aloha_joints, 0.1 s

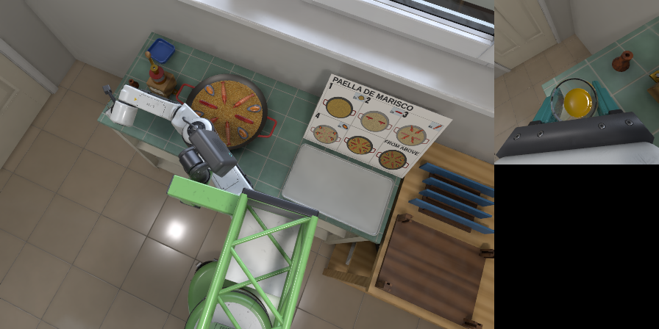R joints -41 76 -96 38 -115 37 31, 683 704 840, 32 59 -74, 88 -48 0, 58. Torso joints 404. Base. Camera 306 27 2004, 25 9 -96, 30 -95 0
[-0.708, 1.331, -1.674, 0.667, -2.008, 0.647, 0.545, 0.62, 0.404, 0.000, 0.000, 0.000]

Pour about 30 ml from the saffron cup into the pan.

[-0.690, 1.359, -1.676, 0.712, -2.009, 0.677, 0.566, 0.52, 0.404, 0.000, 0.000, 0.000]
